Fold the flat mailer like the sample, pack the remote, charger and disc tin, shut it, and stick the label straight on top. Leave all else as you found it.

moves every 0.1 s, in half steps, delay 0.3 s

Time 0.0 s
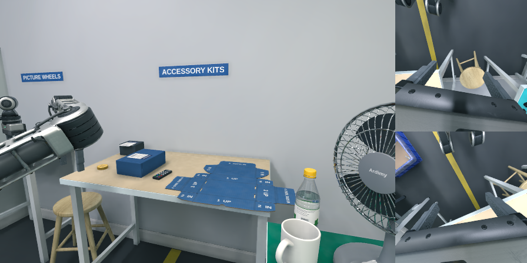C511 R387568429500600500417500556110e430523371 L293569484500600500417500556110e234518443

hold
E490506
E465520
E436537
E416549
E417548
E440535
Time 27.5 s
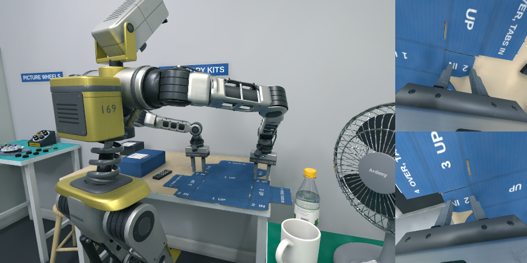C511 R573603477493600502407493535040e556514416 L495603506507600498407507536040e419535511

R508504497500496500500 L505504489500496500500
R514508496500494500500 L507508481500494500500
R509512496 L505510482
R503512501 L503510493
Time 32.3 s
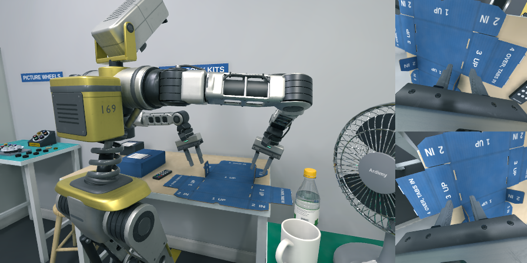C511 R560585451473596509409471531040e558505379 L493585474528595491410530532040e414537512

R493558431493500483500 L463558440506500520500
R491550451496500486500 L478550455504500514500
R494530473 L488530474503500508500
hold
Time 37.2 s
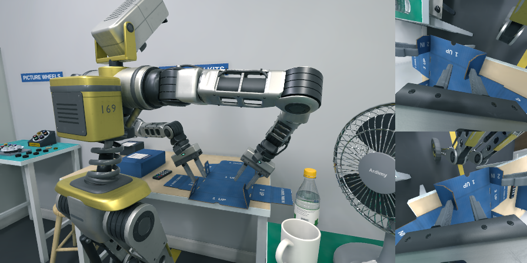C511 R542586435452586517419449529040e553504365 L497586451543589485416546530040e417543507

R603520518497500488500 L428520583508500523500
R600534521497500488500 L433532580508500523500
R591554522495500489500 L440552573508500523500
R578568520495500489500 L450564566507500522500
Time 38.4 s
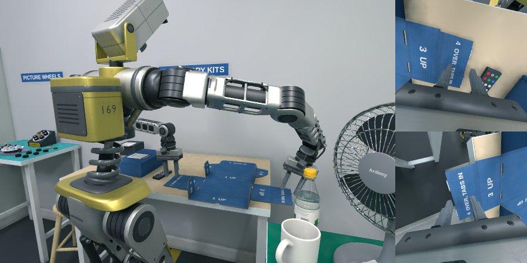C511 R586601444469594511411467531040e559513394 L468601486508600497406508534040e398537517

R503528501e498512518 L504528502
R503528501e498512518 L503526501
R498516501 L503516501
R486506504 L514508496
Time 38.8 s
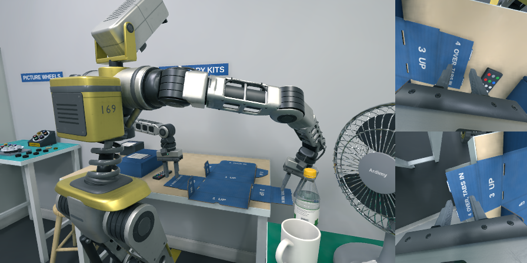C511 R586604444469594511411467531040e559514396 L468604486508600497406508533040e399538516

R477500508 L523502492
R483496507 L523498492
R492492503 L516492495498500494500
R488480508 L516476495496500486500
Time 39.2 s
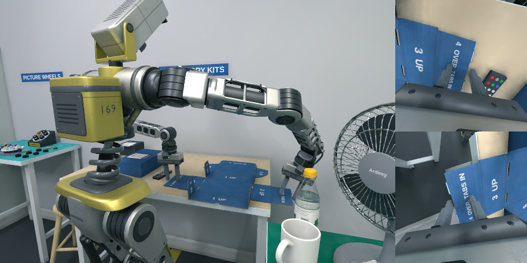C511 R584606445469595511411468531040e558515396 L470606485506600497406507533041e401539515

R482464509 L517458493494500480500
R472446511 L527442490491502472500
R461436516 L541436485490502466500
R447442521504498509500 L554440481487500463500
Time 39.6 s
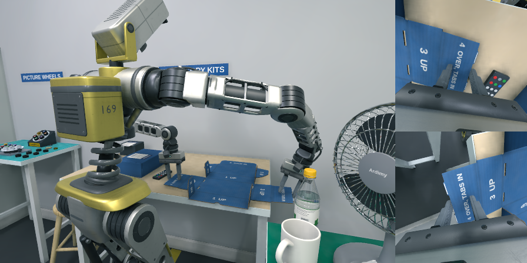C511 R584602445471595510410469532041e559512393 L471602485511599496406512533041e399538516

R448458520505498516500 L556452480487500466500
R502480499505500518500 L503476498490500473500
R554498481505500516500 L449500517494500480500e405490505
R556524480504500509500 L444526520e415496498
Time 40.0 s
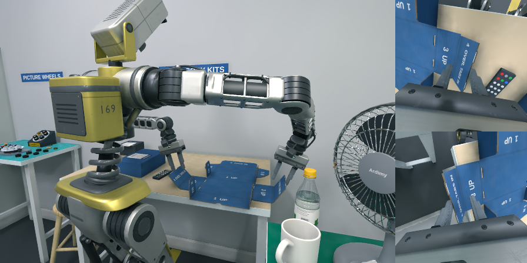C511 R575590448467594512412465531040e559507387 L478590482532594489411534532040e395537517

R531546489 L469546511
R517560493 L484560505
R514558496 L484556505
R509536496 L491534504
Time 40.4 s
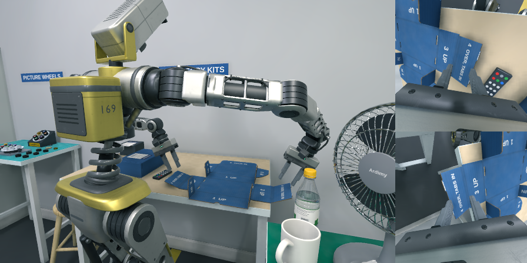C511 R584594445460590514415457530040e559512394 L470594485540591486415542531040e381537516

L497512502
hold
R500500500
R497500502 L503500498
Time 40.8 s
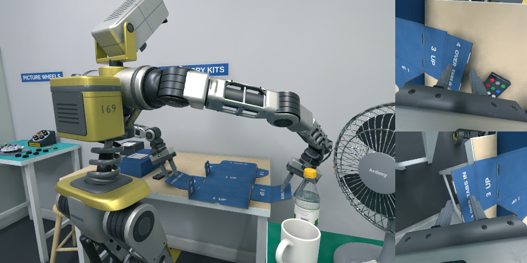C511 R586602444460590514415457530040e558517399 L468602486540591486415542531040e378540515

R480500506501500502500 L523500495499502498500
R464496511501502504500e502484482 L543496489498502497500
R458470516e505464471 L551468486
R454440518 L548438485
R439424524 L564416477
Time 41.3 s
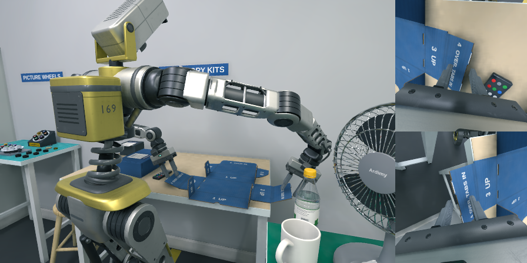C511 R584602445459590515415457530040e558515396 L471602485540590485415543531040e382541514

R436420523501498502504 L567418475499500498504e573478512
R424424526 L577422471499500496500e581476507
R411434532502500506500 L584434468498500494500e586482496
R405454534501500509500 L592454466497500492500e587490483
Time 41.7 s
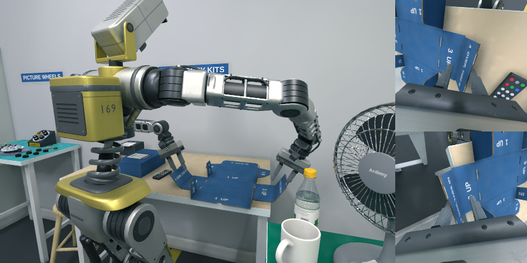C511 R574589449459590515415457531040e559506387 L482589482540590485415543531040e395538517

R402474536504500509500 L598472464496500491500e586496474
R399496535505500511500 L600496463496500491500
R405514534503500512500 L596512463496500491500
R428522526502500511500 L572520474497500492500
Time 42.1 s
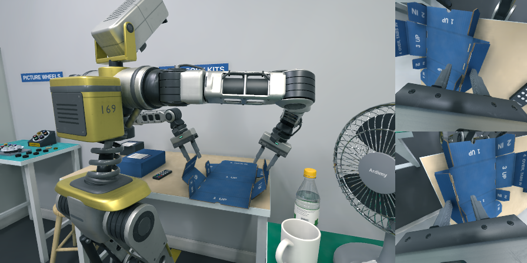C511 R555577455457589515416454530044e558503382 L500577475544588484417547530044e413535514

R458520513 L539520486498500494500
R513506494499500496500 L486508504499500496500
R559492478495500489500 L444494520
R589478468492500481500 L422486530503506501500e432488542
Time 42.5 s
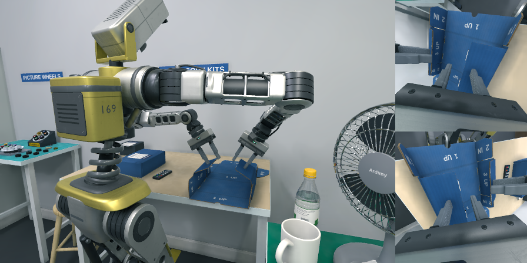C511 R538579462451585518420448529044e559505385 L517579468549585482420552529044e425537507

R592468466491500479500 L423482529505514504500
R564452474493500478500 L437478525511524505500
R523442485493500478509 L450476519514530507500
R467454500493500478500e497480492 L459472510515534509500e490478514
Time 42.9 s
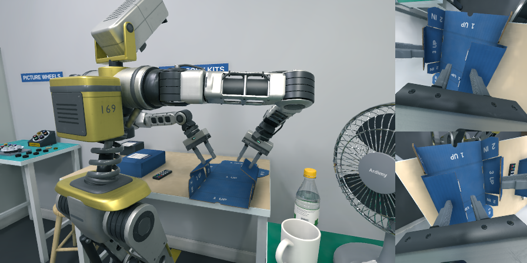C511 R550576457459590515415457531044e558503382 L507577472549585481421553532044e413535514

R428480511491500479520 L463470503515534509508e498466516
R416518517492500481500 L470476487514534507500e509460513
R423552515492500481519 L476482470516534506515
R444578510492500481500 L483492456514534507500
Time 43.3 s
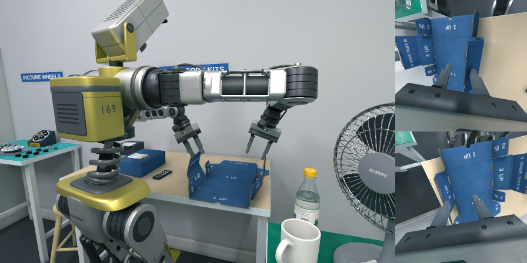C511 R550567455474596510410472533068e558500380 L497571475541589480428545553044e410529518

R464594507494500480516 L486498454515534509506
R479602504494500480500 L489502454515534509500
R487602502494500480500 L492502452514534507507
R496588501495500484500e497528557 L495506453514534507500
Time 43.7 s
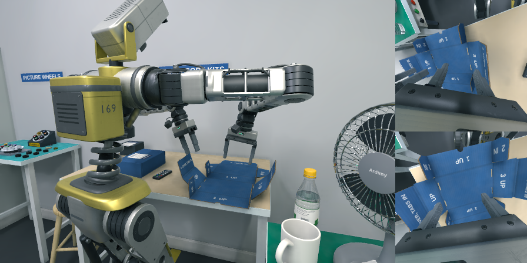C511 R536579458488599504407487534106e560502391 L492568469531593481442534574065e416524518

R497566499497500488500 L495508453514534507507
R500536500497500492500 L496512454516534506500
L495516456516534506507
L495524460514532507500
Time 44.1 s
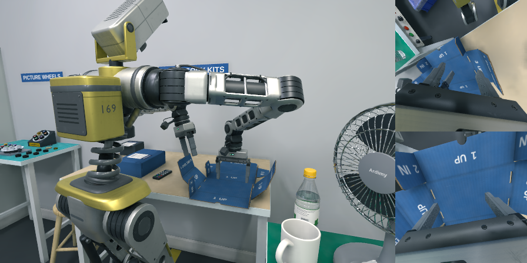C511 R534599458501600499406501534108e559508403 L491569459522596485462522590079e426521513

L499530465514532507506
L500538474514534507500
R500500500 L501542483514534507507
L500546493514534507500
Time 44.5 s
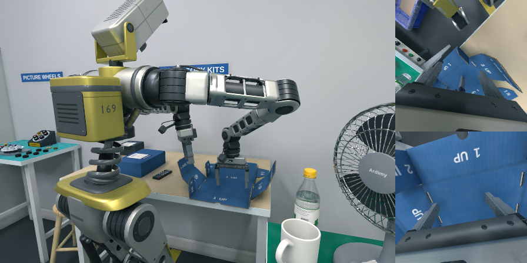C511 R533602458503600498406504534108e559509404 L490573450514599492484510598092e435520507

L502548499514534507500
L502548506513534506500
L502544511513532506500e517500482
L502538511513528506500e516494485
